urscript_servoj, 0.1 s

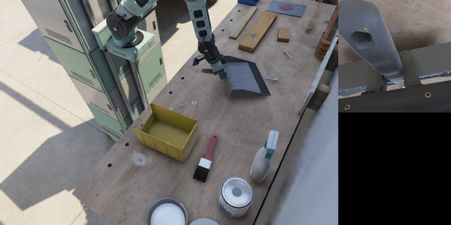R joints -6 43 10 128 -15 -9 -13, 644 31 954, 26 23 -94, -65 76 0, 22. Torso joints 816. Camera 995 -774 1824, -41 44 -80, 82 56 -11
servoj([-0.1128, 0.7520, 0.1813, 2.2370, -0.2574, -0.1617, -0.2234])
rq_move(204)
set_torso([0.816])

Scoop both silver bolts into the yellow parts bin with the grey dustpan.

servoj([-0.0525, 0.7940, 0.2440, 2.1136, -0.3229, -0.0643, -0.2483])
rq_move(254)
